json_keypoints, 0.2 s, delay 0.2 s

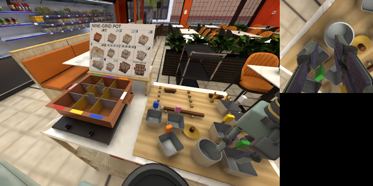R 411 -174 1058, 0 0 -100, 62 79 0, 28. Base. Camera 235 31 1343, 71 27 -65, 36 -93 0
{"arm": {"points": [411.1, -174.6, 1178.4, 396.1, -193.1, 1058.3, 425.7, -155.4, 1058.4]}, "base": [0.0, 0.0, 0.000]}

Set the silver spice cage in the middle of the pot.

{"arm": {"points": [412.0, -174.4, 1148.0, 397.0, -193.2, 1028.0, 426.7, -155.4, 1028.0]}}
